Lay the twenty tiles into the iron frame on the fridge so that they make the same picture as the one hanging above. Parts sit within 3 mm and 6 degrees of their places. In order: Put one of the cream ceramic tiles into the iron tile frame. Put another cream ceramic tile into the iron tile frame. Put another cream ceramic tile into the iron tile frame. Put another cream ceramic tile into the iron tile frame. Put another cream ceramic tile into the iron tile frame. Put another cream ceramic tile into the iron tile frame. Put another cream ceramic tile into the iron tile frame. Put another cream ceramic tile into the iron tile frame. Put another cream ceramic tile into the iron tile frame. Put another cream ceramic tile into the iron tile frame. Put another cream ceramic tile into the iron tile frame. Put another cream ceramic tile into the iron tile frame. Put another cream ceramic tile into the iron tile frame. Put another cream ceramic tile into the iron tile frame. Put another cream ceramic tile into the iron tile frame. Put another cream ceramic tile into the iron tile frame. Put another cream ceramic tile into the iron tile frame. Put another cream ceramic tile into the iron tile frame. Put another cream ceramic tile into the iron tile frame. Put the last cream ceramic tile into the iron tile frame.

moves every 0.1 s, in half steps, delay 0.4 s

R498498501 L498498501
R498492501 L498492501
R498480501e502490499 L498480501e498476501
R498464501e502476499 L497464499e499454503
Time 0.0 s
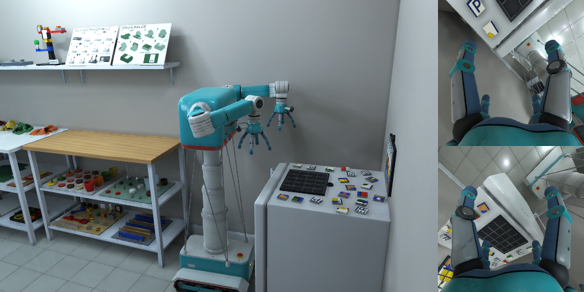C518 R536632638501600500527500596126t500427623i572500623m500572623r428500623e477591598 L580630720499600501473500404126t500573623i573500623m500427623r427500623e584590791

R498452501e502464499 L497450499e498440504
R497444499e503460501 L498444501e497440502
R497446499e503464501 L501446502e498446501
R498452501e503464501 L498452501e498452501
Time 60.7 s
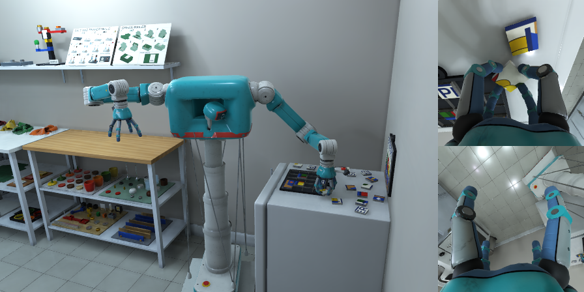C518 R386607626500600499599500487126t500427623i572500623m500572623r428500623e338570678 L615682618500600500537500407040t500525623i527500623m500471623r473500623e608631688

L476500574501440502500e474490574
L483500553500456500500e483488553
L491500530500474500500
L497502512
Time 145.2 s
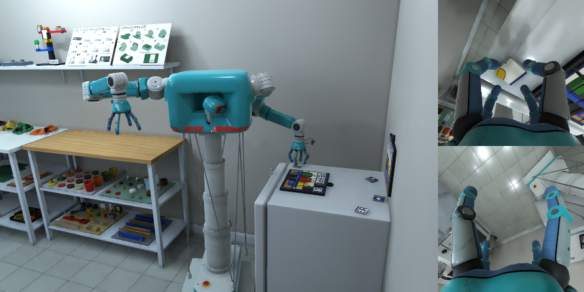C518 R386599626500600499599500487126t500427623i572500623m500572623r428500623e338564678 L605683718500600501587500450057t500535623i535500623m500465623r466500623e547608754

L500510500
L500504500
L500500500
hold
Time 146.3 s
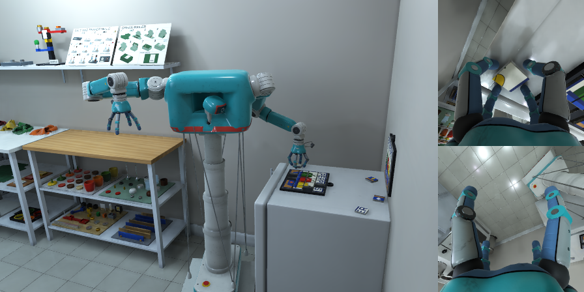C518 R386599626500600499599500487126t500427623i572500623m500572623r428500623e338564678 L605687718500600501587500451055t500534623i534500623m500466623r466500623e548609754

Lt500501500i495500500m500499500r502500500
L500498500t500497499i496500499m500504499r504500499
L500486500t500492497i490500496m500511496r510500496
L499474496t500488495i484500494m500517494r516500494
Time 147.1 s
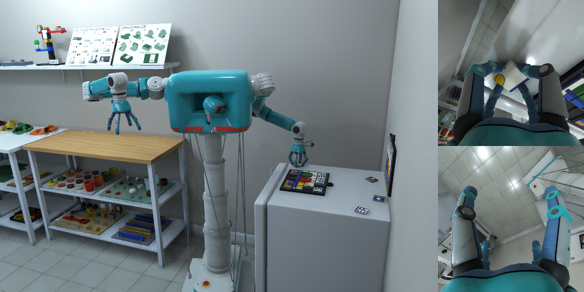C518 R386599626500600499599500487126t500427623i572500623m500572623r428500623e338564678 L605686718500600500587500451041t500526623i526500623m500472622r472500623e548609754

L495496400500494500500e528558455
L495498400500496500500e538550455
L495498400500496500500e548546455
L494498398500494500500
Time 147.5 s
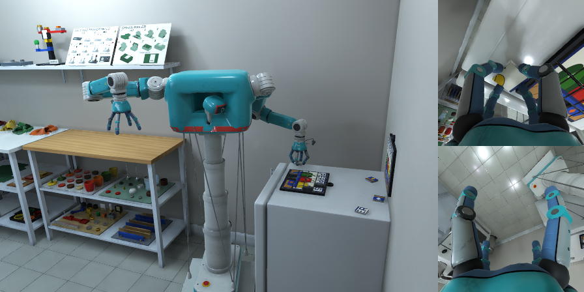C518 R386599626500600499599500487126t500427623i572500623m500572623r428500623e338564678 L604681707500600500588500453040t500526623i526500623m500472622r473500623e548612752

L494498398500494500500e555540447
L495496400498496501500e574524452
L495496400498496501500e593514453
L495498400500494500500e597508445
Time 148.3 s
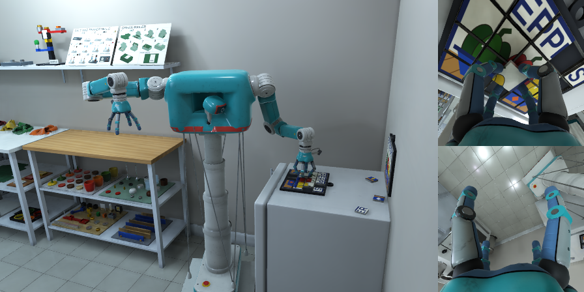C518 R386599626500600499599500487126t500427623i572500623m500572623r428500623e338564678 L602681664500600500591500459040t500526623i526500623m500472622r473500623e571629731

L499498443498496501500e544494448
L498500468e524494469
L499500486e515494486
L500500497e513492497
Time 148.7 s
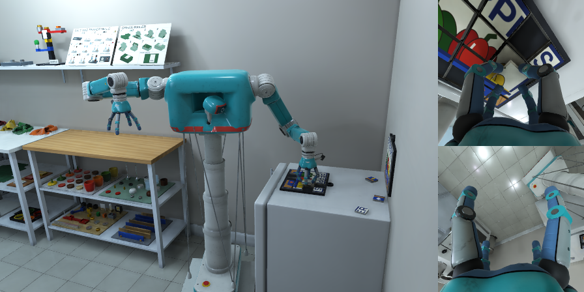C518 R386599626500600499599500487126t500427623i572500623m500572623r428500623e338564678 L601681643501600501593500462040t500526623i526500623m500472622r473500623e591630716

L498500501e508494501
hold
hold
hold
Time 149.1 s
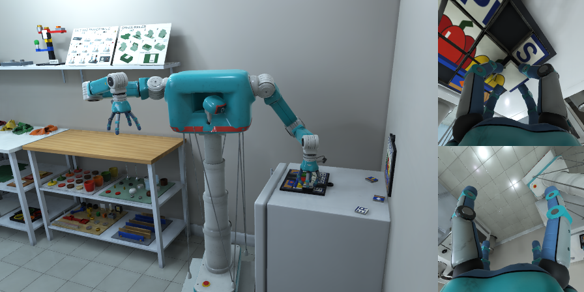C518 R386599626500600499599500487126t500427623i572500623m500572623r428500623e338564678 L601681636500600500593500464040t500526623i526500623m500472622r473500623e597628708

hold
L500504503
L498508504
L498508501
L500506500
L500504500
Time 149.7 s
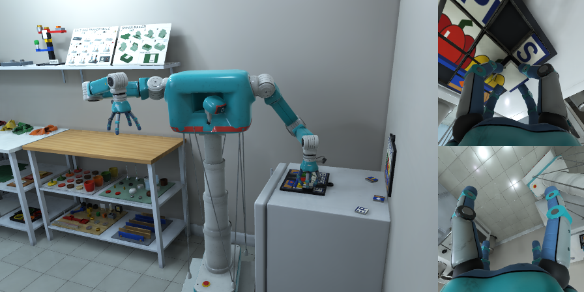C518 R386599626500600499599500487126t500427623i572500623m500572623r428500623e338564678 L601682636500600500593500464040t500526623i526500623m500472622r473500623e599627708

hold
hold
hold
Lt500494498i492500497m500508498r508500497
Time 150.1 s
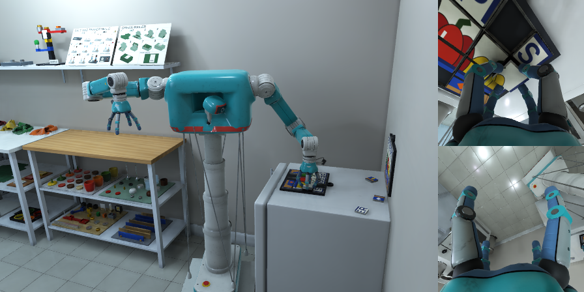C518 R386599626500600499599500487126t500427623i572500623m500572623r428500623e338564678 L601684637500600500593500464040t500526623i526500623m500472622r473500623e598628708

L500500500t500501500i499500500m500501500r501500500
Lt500502500i501500500m500499500r499500500
Lt500503500i503500500m500497500r498500500
Lt500503500i504500500m500496500r497500500
Lt500506500i507500500m500494500r494500500
L501490502i505500500m500497500r496500500
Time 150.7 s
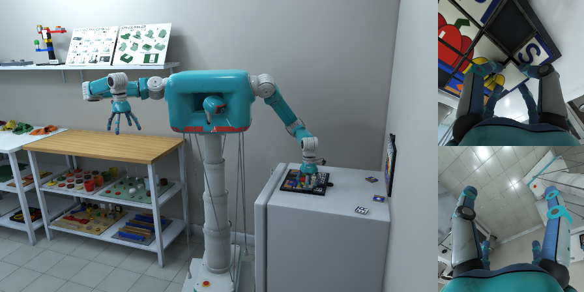C518 R386599626500600499599500487126t500427623i572500623m500572623r428500623e338564678 L601684637500600500593500464042t500527623i527500623m500471623r472500623e598628708

L502484499m500498500r497500500
L510482490500502500500
L523486474500504500500t500501500i501500500
L542492452500508500500
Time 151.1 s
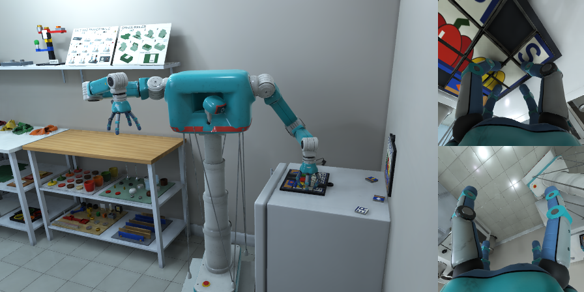C518 R386599626500600499599500487126t500427623i572500623m500572623r428500623e338564678 L601684637500600500593500464052t500532623i532500623m500467623r467500623e598628708

L554496435500512500500
L559496426500512500500
L560496428500512500500
L555496434500512500500
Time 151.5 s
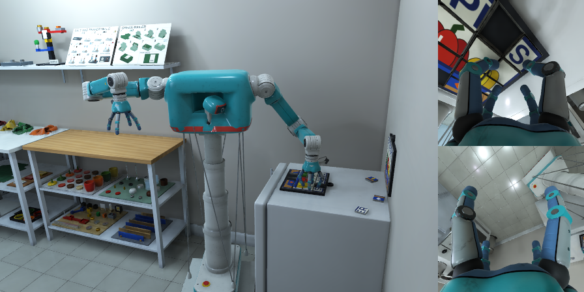C518 R386599626500600499599500487126t500427623i572500623m500572623r428500623e338564678 L604681633500600500592500462055t500534623i534500623m500466623r466500623e600627706

L549496442499510498500
L534496459499508498500
L520498477
L508498491500502500500
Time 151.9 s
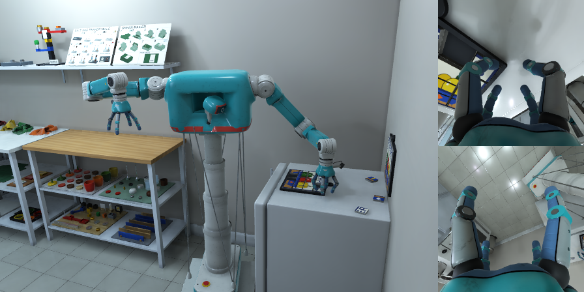C518 R386599626500600499599500487126t500427623i572500623m500572623r428500623e338564678 L617681617500600500589500454055t500535623i535500623m500466623r466500623e606625690

hold
hold
hold
R501500502
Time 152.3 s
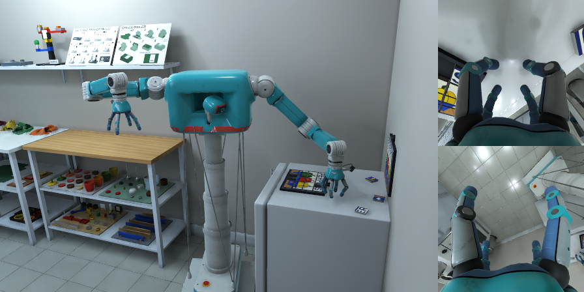C518 R386599626500600499599500487126t500427623i572500623m500572623r428500623e338564678 L623681609500600500586500449055t500535623i535500623m500466623r466500623e609622680

R501508502e500512500 L501496502e498512501
R500518500e500524500 Le501520502
R498524501e500532500 Le505524504
R498528501e500534500 Le510524503
R501530502e500534500 Le508524501
R501526502e500530500 L498498501e507522502
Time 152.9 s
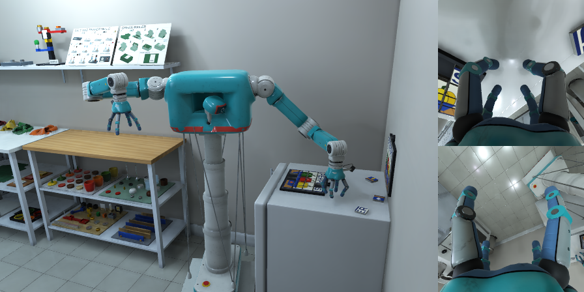C518 R386600626500600499599500487126t500427623i572500623m500572623r428500623e338565678 L624681609500600500586500449055t500535623i535500623m500466623r466500623e609623679

R501520502e500524500 Le506518501
R498512501e500516500 L501500502
L501498502
hold
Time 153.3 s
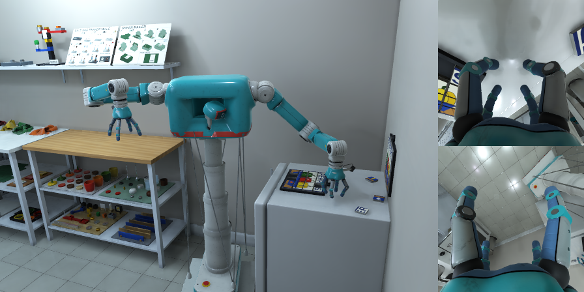C518 R386606626500600499599500487126t500427623i572500623m500572623r428500623e338572677 L623681609500600500586500449055t500535623i535500623m500466623r466500623e611628680

R501498502
hold
hold
L510498487500502500500
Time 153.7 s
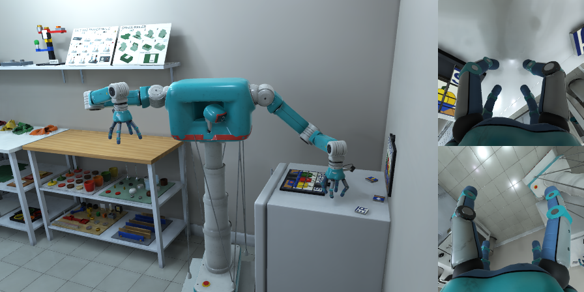C518 R386609626500600499599500487126t500427623i572500623m500572623r428500623e338575677 L624681609500600500586500449055t500535623i535500623m500466623r466500623e611631680

L524498472498504501500
L540498451498508501500
L554498435500512500500
L560496428499512498500
L560496431499512498500
L557496433500512500500
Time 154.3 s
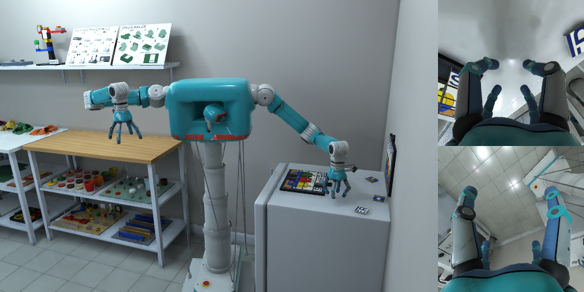C518 R386610626500600499599500487126t500427623i572500623m500572623r428500623e338575677 L626681607500600500585500448055t500535623i535500623m500466623r466500623e612630677

L550498441500510500500
L536500459499506498500
L521504478499504498500
L509502493
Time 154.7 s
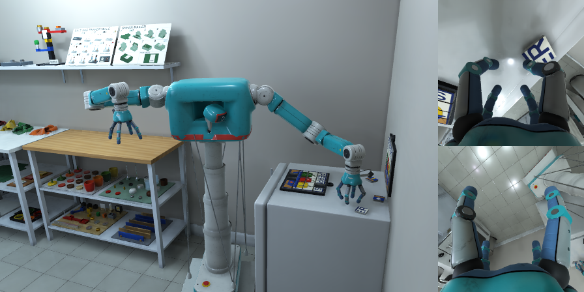C518 R386610626500600499599500487126t500427623i572500623m500572623r428500623e338575677 L638681592500600500580500441055t500535623i535500623m500466623r466500623e613623659

L503500500
hold
hold
hold
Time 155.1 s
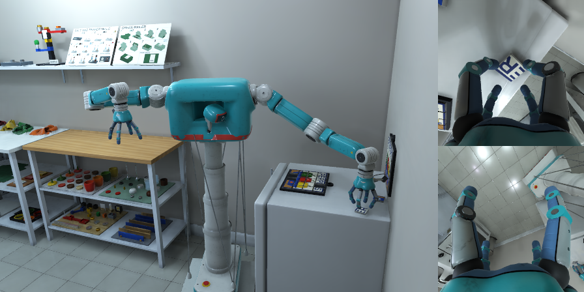C518 R386610626500600499599500487126t500427623i572500623m500572623r428500623e338575677 L646682582500600500577500436055t500535623i535500623m500466623r466500623e610615643

L498512501
L497526502500498500500
L497526502
L500520503
L500514503
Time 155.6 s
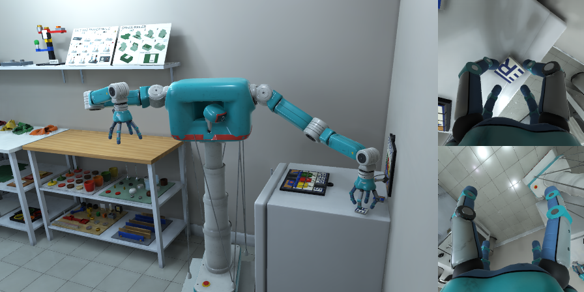C518 R386610626500600499599500487126t500427623i572500623m500572623r428500623e338575677 L646682582500600500577500436055t500535623i535500623m500466623r466500623e609615643

L501510502
L500504500
hold
hold
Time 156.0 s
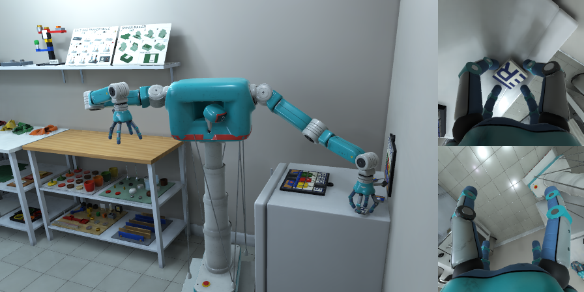C518 R386610626500600499599500487126t500427623i572500623m500572623r428500623e338575677 L646687582500600500577500436055t500535623i535500623m500466623r466500623e608616641

Lt500495500i496500500m500504500r505500500
L498500501
Lt500495500m500504500
L500502500t500495500i496500500m500504500r505500500
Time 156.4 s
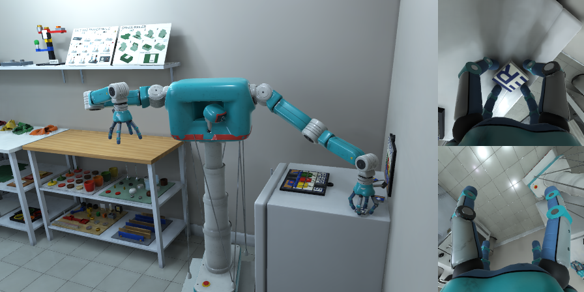C518 R386610626500600499599500487126t500427623i572500623m500572623r428500623e338575677 L646689582500600500577500437055t500535623i534500623m500466623r466500623e607616640

Lt500495500i496500500m500504500r505500500
Lt500495500m500504500r505500500
Lt500499500i496500500m500499500r501500500
L500500503i501500500m500500501r501500500
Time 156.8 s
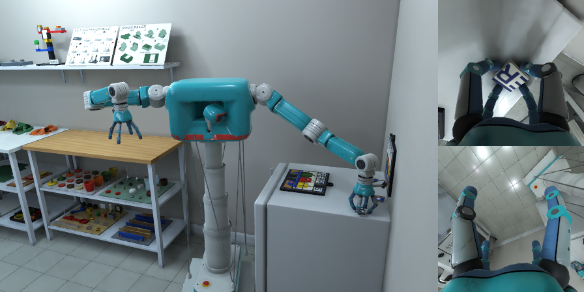C518 R386610626500600499599500487126t500427623i572500623m500572623r428500623e338575677 L646689582500600500577500436047t500529623i532500623m500469623r470500623e607616640

L500488503t500495498i494500498m500507498r507500497
L498476504500502500500t500490496i488500496m500514496r514500495
L495466514500514500500t500487495i484500494m500518493r518500493
L491464527500532500500e522518554
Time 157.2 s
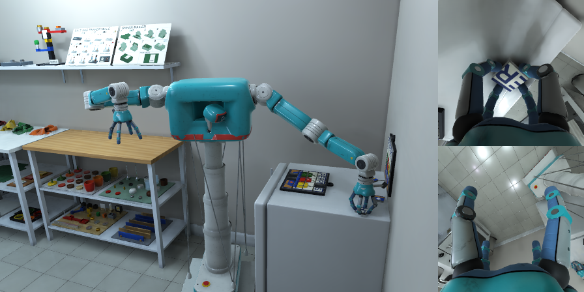C518 R386610626500600499599500487126t500427623i572500623m500572623r428500623e338575677 L646689582500600500577500436043t500526623i529500623m500470623r473500623e607615640

L483476546500558500500i485500495m500516494
L472490562500578500500r516500494
L468498570499588498500
L469498567499588498500
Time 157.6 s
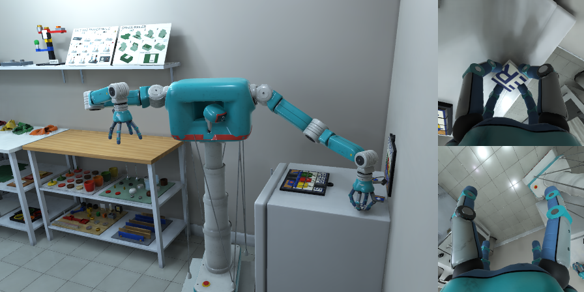C518 R386610626500600500599500487126t500427623i572500623m500572623r428500623e338575677 L645684584500600500572500431040t500525623i528500622m500472623r474500623e609617644

L469498567500590500500e523496581
L470496566500588500500e519490576
L469498567500590500500e519482574
L469498567500590500500e520476571
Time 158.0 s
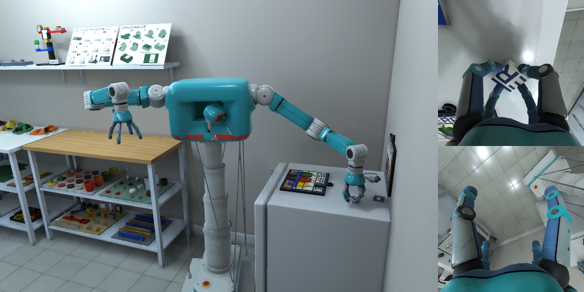C518 R386610626500600500599500487126t500427623i572500623m500572623r428500623e338575677 L640682597501600500523500403040t500525623i528500622m500472623r474500623e616620663

L470498569500588500500e519472566
L470498569500588500500e516466563
L470498566500590500500e514462560
L470498566500590500500e510462555
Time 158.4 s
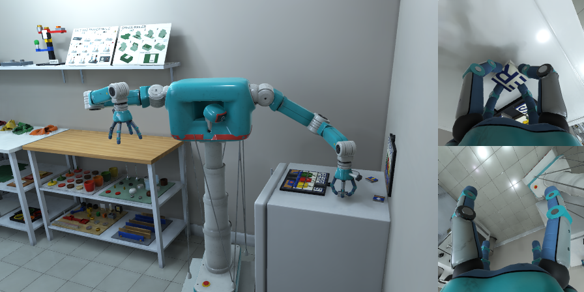C518 R386610626500600499599500487126t500427623i572500623m500572623r428500623e338575677 L633682611500600500458500409040t500525623i528500622m500472623r474500623e621618680

L472498568500588500500
L469500567500588500500
L471500563500584497500
L475498555500572497500
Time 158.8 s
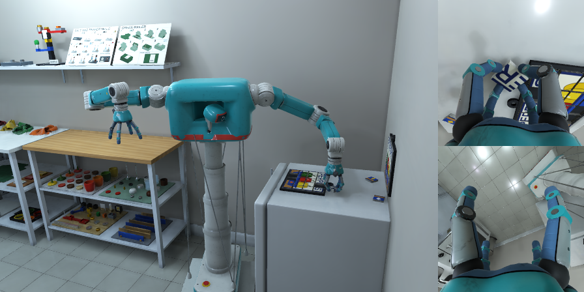C518 R386610626500600499599500487126t500427623i572500623m500572623r428500623e338575677 L626682626500600500411500455040t500525623i528500622m500472623r474500623e624611694

L482498539500552500500
L490500523501530502500
L497502510501514502500
L500502503
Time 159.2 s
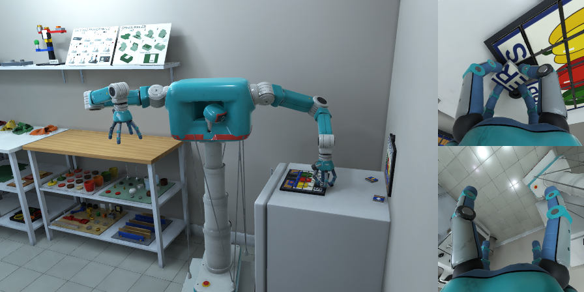C518 R386610626500600499599500487126t500427623i572500623m500572623r428500623e338575677 L620682640501600500401501516040t500525623i528500622m500472623r474500623e626601705

hold
hold
L501498502
hold
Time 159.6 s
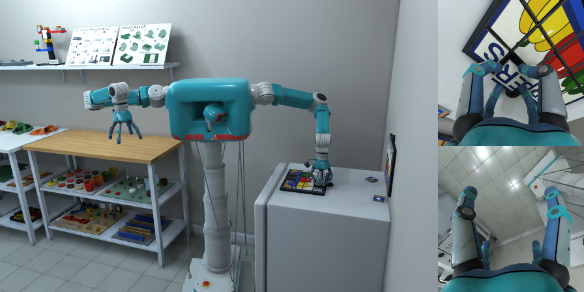C518 R386610626500600499599500487126t500427623i572500623m500572623r428500623e338575677 L618683644500600500407500536040t500525623i528500622m500472623r474500623e627596708

hold
L500498500
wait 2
L494500502
L488502501
L492502499
L497502500
hold
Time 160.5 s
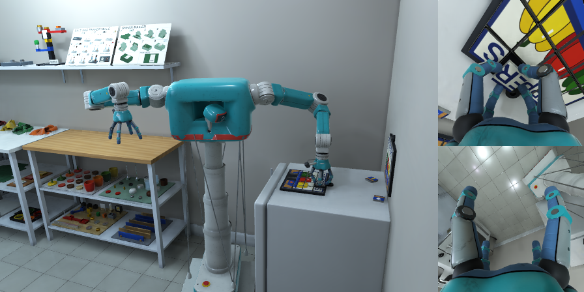C518 R386610626500600499599500487126t500427623i572500623m500572623r428500623e338575677 L618683644500600500407500536040t500525623i528500622m500472623r474500623e627596708

hold
hold
L500500500t500494498i492500498m500509498r508500498
Lt500499500i499500500m500501500r501500500
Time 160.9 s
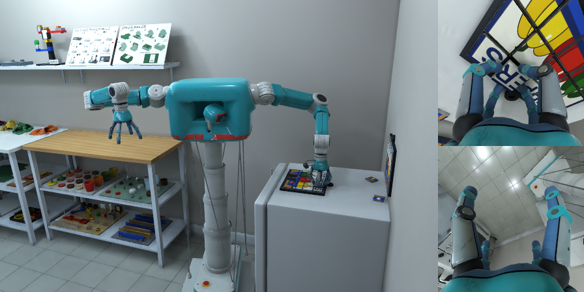C518 R386610626500600499599500487126t500427623i572500623m500572623r428500623e338575677 L616684644500600500407500536040t500525623i528500622m500472623r474500623e626597707

L500500500t500502500i501500500m500499500r499500500
Lt500503500i503500500m500498500r498500500
Lt500504500i504500500m500497500r497500500
Lt500507500i506500500m500494500r493500500
L501490502i504500500m500496500
L502484503i502500500m500498500r493500500
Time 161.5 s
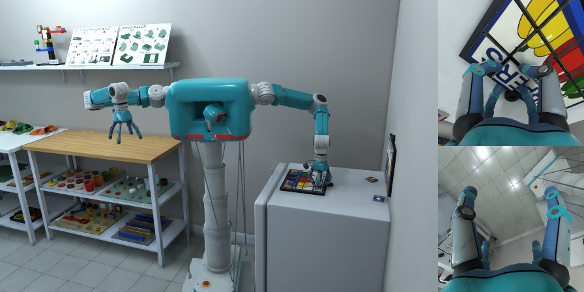C518 R386610626500600499599500487126t500427623i572500623m500572623r428500623e338575677 L616684644500600500407500536043t500526623i529500623m500470623r473500623e626598707

L518482506499494498500r497500500
L540486509499486498500r499500500e498490517
L571492516500474500500e495496519
L596496522501466502500e495498519
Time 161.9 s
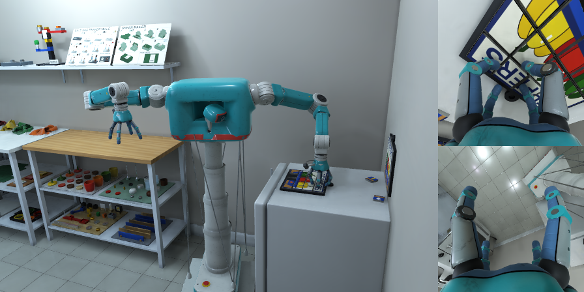C518 R386610626500600499599500487126t500427623i572500623m500572623r428500623e338575677 L616684644500600500407500536054t500533623i534500623m500466623r468500623e626597707

L605498525500462500500
L608498525500460500500
L607498523500460500500
L607498523500462500500
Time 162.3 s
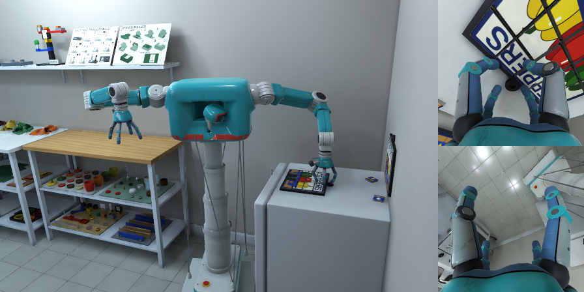C518 R386610626500600499599500487126t500427623i572500623m500572623r428500623e338575677 L625681646500600500403500526055t500534623i534500623m500465623r465500623e626595710

L608498525500462500500
L605498525500462500500
L598498522500464500500
L586498519502468499500
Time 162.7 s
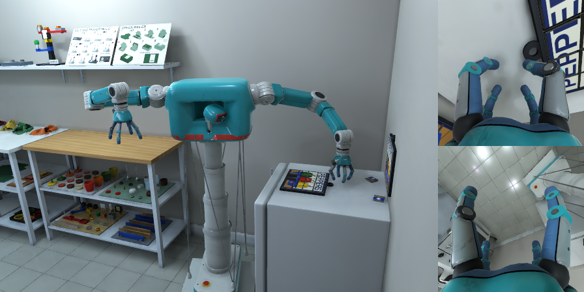C518 R386610626500600499599500487126t500427623i572500623m500572623r428500623e338575677 L648681651500600500400500497055t500534623i534500623m500465623r465500623e626595712

L562502515500478497500
L536504510499488498500
L515502506500494500500
hold
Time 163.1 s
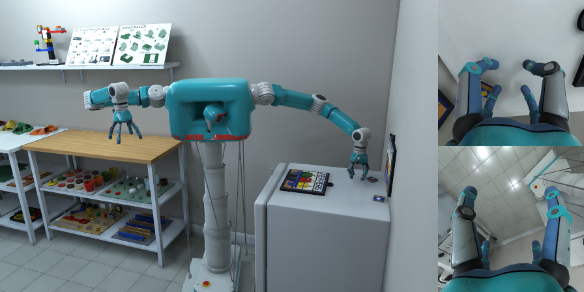C518 R386610626500600499599500487126t500427623i572500623m500572623r428500623e338575677 L670681656499600500405499469055t500534623i534500623m500465623r465500623e627598706

hold
hold
hold
L501506502
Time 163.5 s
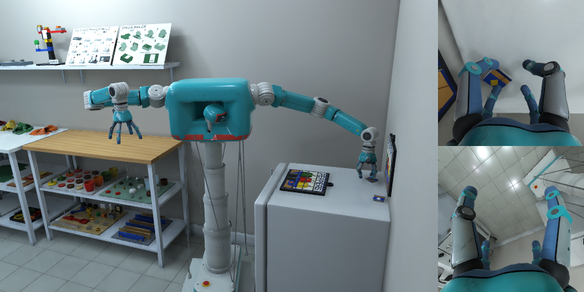C518 R386610626500600499599500487126t500427623i572500623m500572623r428500623e338575677 L679682659499600500409499458055t500534623i534500623m500465623r465500623e627601700

L502516503
L501524502
L500524503
L499514506
L497512510
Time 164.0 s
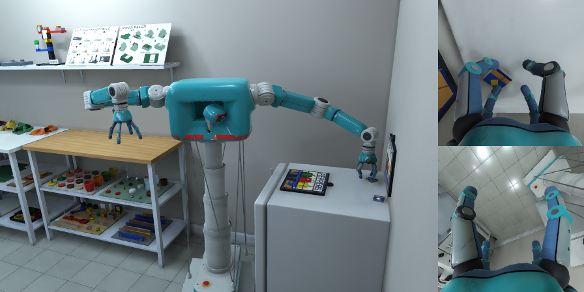C518 R386610626500600499599500487126t500427623i572500623m500572623r428500623e338575677 L679682659500600500409500458055t500534623i534500623m500465623r465500623e627601700

L496512518
L494510528m500498502e493510521
L494510528
L496508524m500495503
